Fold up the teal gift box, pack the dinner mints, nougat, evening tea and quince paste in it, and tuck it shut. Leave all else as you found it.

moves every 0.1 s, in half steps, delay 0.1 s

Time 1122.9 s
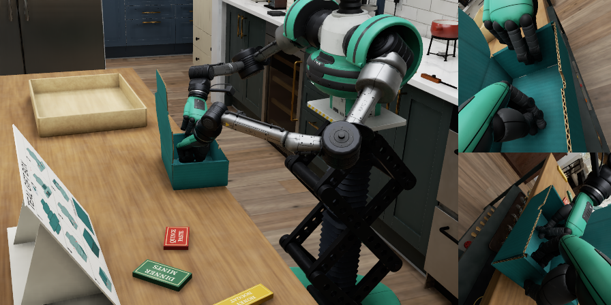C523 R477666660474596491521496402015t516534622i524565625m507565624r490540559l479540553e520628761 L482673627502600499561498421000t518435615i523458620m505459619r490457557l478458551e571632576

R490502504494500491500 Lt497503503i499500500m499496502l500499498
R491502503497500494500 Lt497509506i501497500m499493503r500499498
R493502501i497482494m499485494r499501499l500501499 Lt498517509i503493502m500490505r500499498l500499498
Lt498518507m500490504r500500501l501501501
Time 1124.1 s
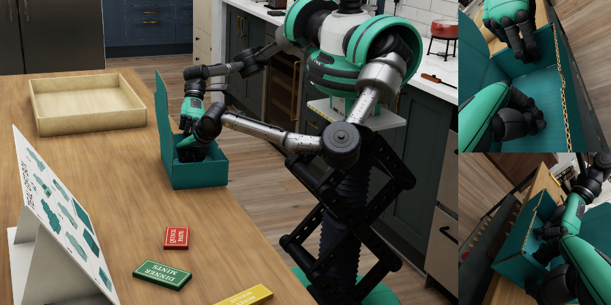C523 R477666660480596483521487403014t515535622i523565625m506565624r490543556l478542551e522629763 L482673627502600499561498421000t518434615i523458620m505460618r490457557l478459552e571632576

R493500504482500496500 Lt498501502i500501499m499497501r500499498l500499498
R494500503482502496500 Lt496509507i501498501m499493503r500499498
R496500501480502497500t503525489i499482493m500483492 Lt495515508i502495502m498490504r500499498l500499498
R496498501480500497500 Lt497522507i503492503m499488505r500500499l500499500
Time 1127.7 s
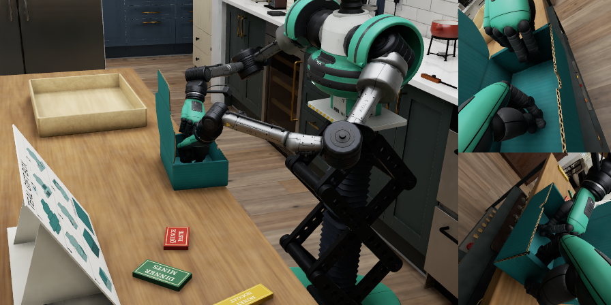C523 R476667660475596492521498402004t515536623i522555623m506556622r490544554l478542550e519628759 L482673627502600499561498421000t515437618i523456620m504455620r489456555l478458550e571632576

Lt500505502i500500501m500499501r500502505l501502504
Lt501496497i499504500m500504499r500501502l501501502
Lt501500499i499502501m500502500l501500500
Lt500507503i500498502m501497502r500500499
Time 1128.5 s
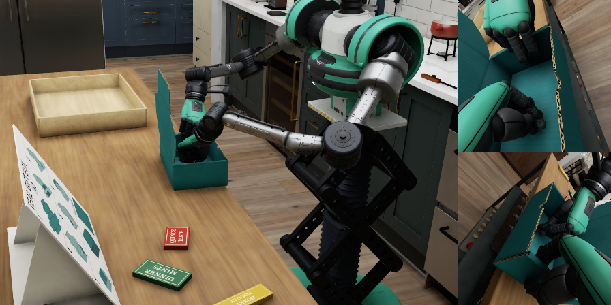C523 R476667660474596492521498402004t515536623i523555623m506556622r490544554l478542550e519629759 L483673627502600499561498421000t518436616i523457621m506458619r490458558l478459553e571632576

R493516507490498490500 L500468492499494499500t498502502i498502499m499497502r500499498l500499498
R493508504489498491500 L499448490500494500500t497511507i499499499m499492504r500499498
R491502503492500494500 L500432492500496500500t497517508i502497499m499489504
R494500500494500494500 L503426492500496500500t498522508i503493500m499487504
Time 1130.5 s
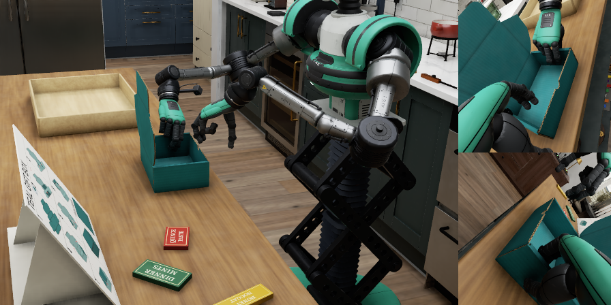C523 R462666656483597480541489410007t517536624i523559625m506558624r490544556l478542551e513628747 L495644613500600503591501458070t514496624i524411625m506410625r490460566l478461560e587623561

R500466500507498496500t500497500i500503500m500503500
R499448499511500494500t499493501i500508500m500507501r500499502l500499501
R500432497516500493500t499493501m500507501r500498506l501498505
R500432497516500493500t499494500i501505500m500506501r500498504l501499504e472460483
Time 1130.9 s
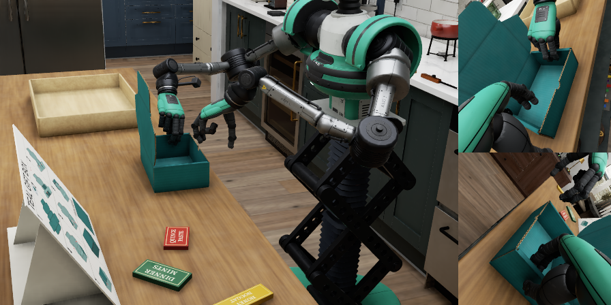C523 R462660656486598485542492409016t516532624i523563625m506562624r490543556l478541551e510625746 L495644613500600503591501458070t514496624i524411625m506410625r490460566l479461560e587623561

R499442499513500493500t500499500i501499500m500501500r500498506l501499506
R500462503509504494500t500495500i501504500m500505500r500499505
R503482506504510496500t500490500i500509500m500510500r500499505l500499504
R503494511501518496500t500485500i500515500m500515500r500500502
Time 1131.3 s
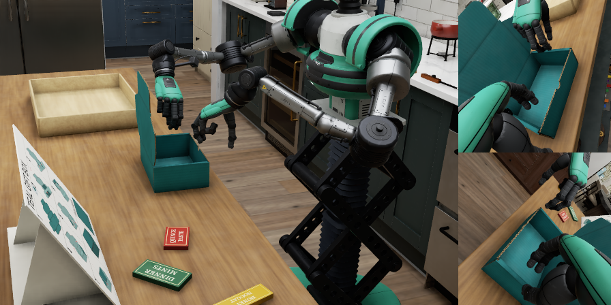C523 R462648657491599495540499408030t515525624i524569625m506569625r490540564l479539558e505618743 L495644613500600503591501458070t514496624i524411625m506410625r490460566l479461560e587623561

R501496516500526494500t500483500i500517500m500516500r500500501
R504494518500532494500t500487500i500513500m500512500
R505494520500534492500
R504492518500534492500
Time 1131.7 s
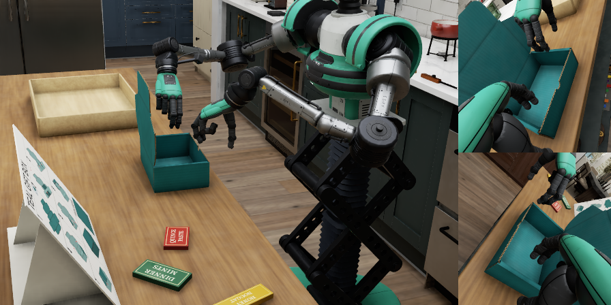C523 R463646660494600497520498402066t515506624i524588626m506588625r490540566l478539560e507619749 L495644613500600503591501458070t514496624i524411625m506410625r490460566l479461560e587623561

R504494518501532493500
R504494516500528494500
R503496511500520494500
R501498507500512497500
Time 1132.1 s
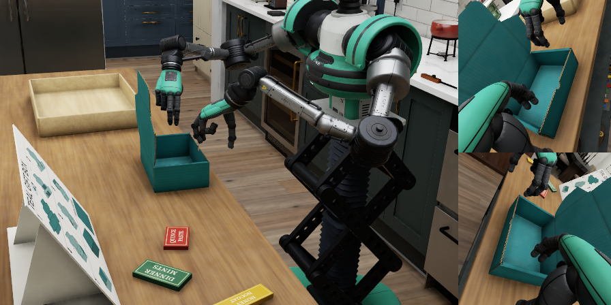C523 R464645664498600498499498400069t515505624i524589625m506589625r490540566l478539560e509619754 L495644613500600503591501458070t514496624i524411625m506410625r490460566l479461560e587623561

hold
hold
hold
hold
R501498501
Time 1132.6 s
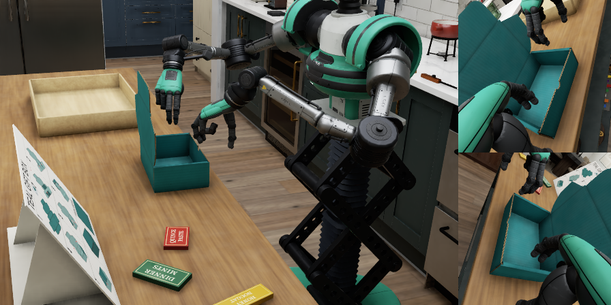C523 R464645664499600498494498400069t515505624i524589625m506589625r490540566l478539560e510619755 L495644613500600503591501458070t514496624i524411625m506410625r490460566l479461560e587623561

R503498503
hold
hold
hold
R498500516501506499500
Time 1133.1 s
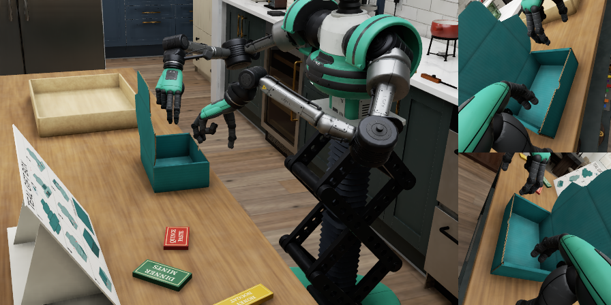C523 R464645665499600498494498400069t515505624i524589625m506589625r490540566l478539560e510619755 L495644613500600503591501458070t514496624i524411625m506410625r490460566l479461560e587623561

R494500531501514499500
R491500551500522500500
R488500568500528500500
R487500578500532500500
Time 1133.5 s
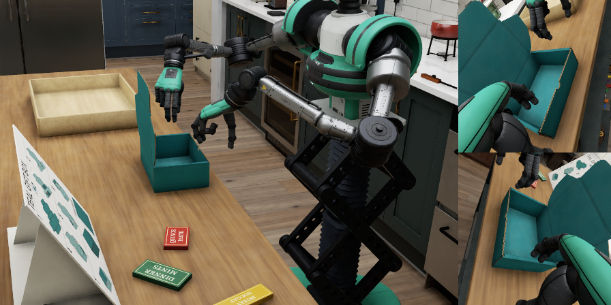C523 R463645673500600499482499402069t515505624i524589625m506589625r490540566l478539560e514617764 L495644613500600503591501458070t514496624i524411625m506410625r490460566l479461560e587623561

R487500578500534500500
R487500578500534500500e538466561
R487500578500532500500
R485500579500532500500
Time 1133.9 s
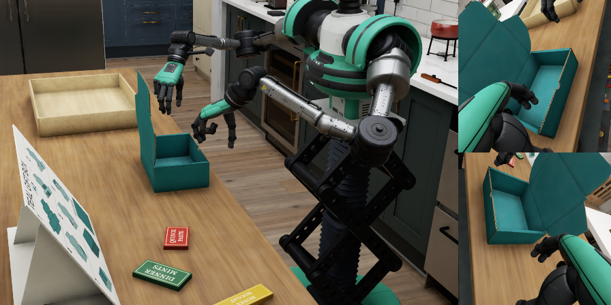C523 R459645690499600499458499409069t515505624i524589625m506589625r490540566l478539560e523610777 L495644613500600503591501458070t514496624i524411625m506410625r490460566l479461560e587623561

R485500579500534500500
R487500578501534499500
R487500578501534499500
R485500579500534500500
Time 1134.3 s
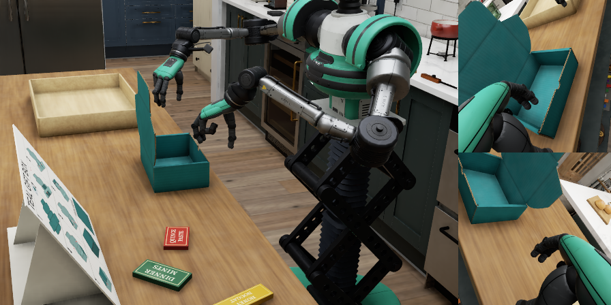C523 R456645707499600499436499423069t515505624i524589625m506589625r490540566l478539560e531600787 L495644613500600503591501458070t514496624i524411625m506410625r490460566l479461560e587623561

R487500578500532500500
R485500576500532500500
R487500572500532500500
R490500558500526500500
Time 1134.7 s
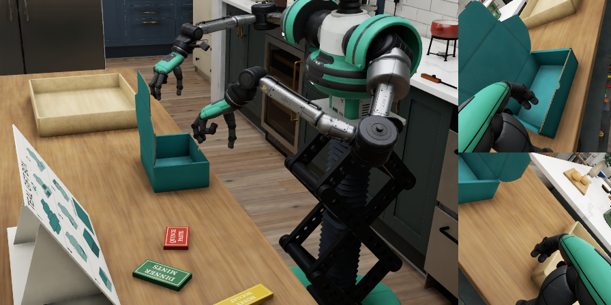C523 R452646723499600499419499441069t515505624i524589625m506589625r490540566l478539560e537586792 L495644613500600503591501458070t514496624i524411625m506410625r490460566l479461560e587623561

R493500538500516500500
R497500520500508500500
hold
hold
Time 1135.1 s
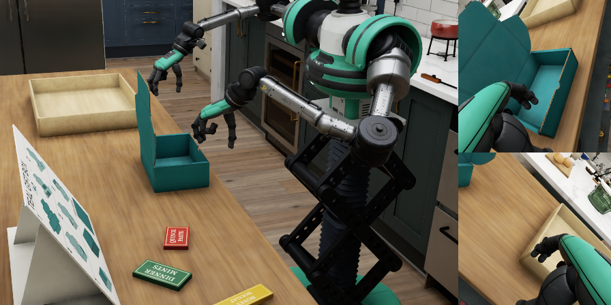C523 R451646731499600498413499450069t515505624i524589625m506589625r490540566l478539560e539582793 L495644613500600503591501458070t514496624i524411625m506410625r490460566l479461560e587623561

hold
B502503500
B507512500
B513524499
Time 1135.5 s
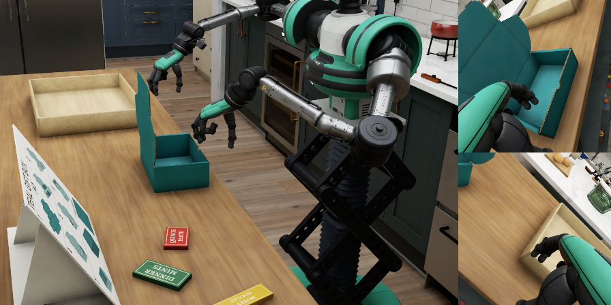C523 R451646730499600498413499450069t515505624i524589625m506589625r490540566l478539560e539582792 L495644613500600502591501458070t514496624i524411625m506410625r490460566l479461560e586623561

B520535499
B525544499
B528550499
B529552498
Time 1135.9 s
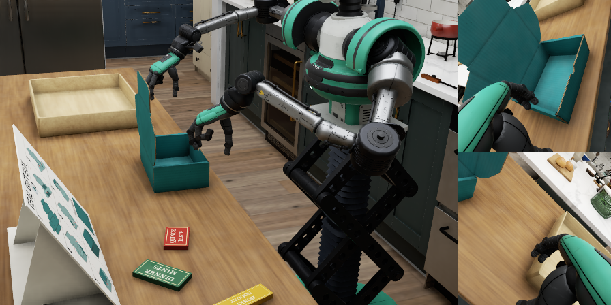C523 R448646711499600499413499450069t515505624i524589625m506589625r490540566l478539560e536582770 L491644594500600502591501458070t514496624i524411625m506410625r490460566l479461560e582623539

B528550498
B525546499
B521538500
B515527499
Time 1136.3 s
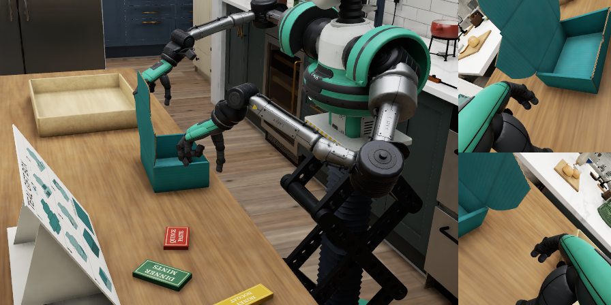C523 R444646688499600499413499451069t515505624i524589625m506589625r490540566l478539560e532582748 L487644570500600503591501458070t514496624i524411625m506410625r490460566l479461560e578623517

B508514499
hold
hold
hold
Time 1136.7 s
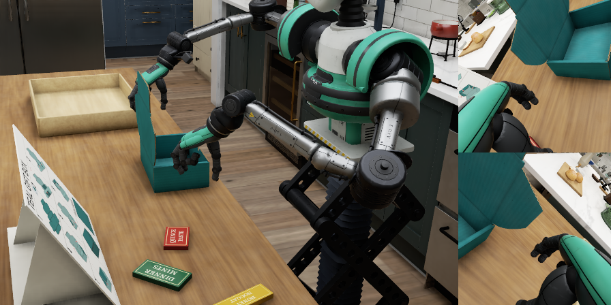C523 R443646683499600499413499451069t515505624i524589625m506589625r490540566l478539560e532582744 L486644565500600503590501457070t514496624i524411625m506410625r490460566l479461560e577623513

hold
hold
hold
hold
